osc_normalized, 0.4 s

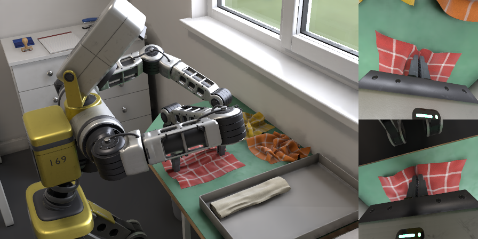R 305 -13 14, 0 1 -100, 1 100 1, 3. L 486 -7 14, 0 0 -100, 0 -100 0, 4. Base. Camera -151 -1078 875, 35 79 -50, 90 -44 -5

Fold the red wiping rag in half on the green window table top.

[0.001, -0.003, 0.140, 0.000, 0.000, 0.000, 1.00, 0.007, -0.006, 0.141, 0.000, 0.000, 0.000, 0.89, 0.000, 0.000, 0.000]
